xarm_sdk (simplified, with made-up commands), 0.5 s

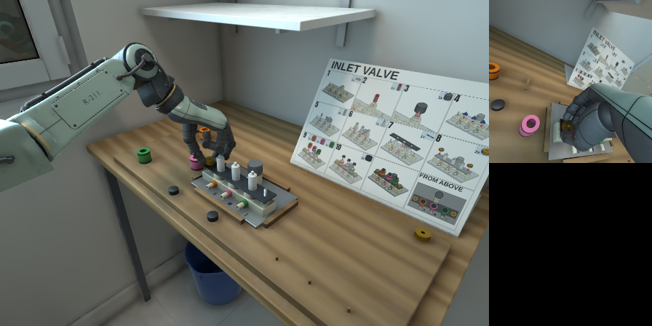R 459 -329 89, 1 -2 -100, 18 -98 2, 17, tips 19 38 149, 31 73 149, 8 75 149, -13 51 67. Base. Camera -176 -351 448, 85 -8 -52, -11 -99 -2
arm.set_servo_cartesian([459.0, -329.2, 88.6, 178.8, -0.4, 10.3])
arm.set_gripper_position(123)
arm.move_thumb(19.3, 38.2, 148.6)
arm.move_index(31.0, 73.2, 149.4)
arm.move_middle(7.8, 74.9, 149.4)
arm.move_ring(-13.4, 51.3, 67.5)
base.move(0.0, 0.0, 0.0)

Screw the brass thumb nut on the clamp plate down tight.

arm.set_servo_cartesian([459.1, -329.6, 89.2, 179.0, -0.2, 15.1])
arm.set_gripper_position(147)
arm.move_thumb(19.8, 37.2, 148.9)
arm.move_index(31.0, 75.4, 149.6)
arm.move_middle(7.8, 75.9, 149.4)
arm.move_ring(-13.4, 50.5, 68.0)
base.move(-0.1, 0.0, 0.0)
